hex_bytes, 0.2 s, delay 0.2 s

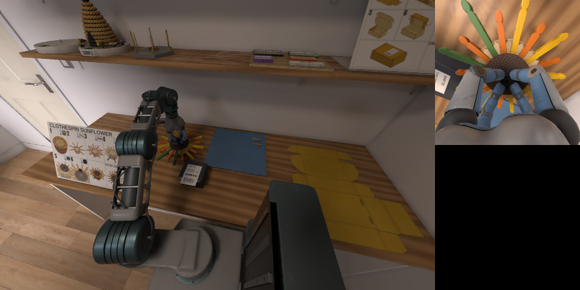R -222 550 612, 0 100 0, 38 0 92, 22, tips 0 -21 156, 20 0 157, 0 20 157, -21 0 157. Base. Head -78 44. Camera 674, 0 69 72, 100 0 0

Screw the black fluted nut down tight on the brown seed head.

8027FC80B8027F5D2FF37800800800800800800800800800800800800800800800800800
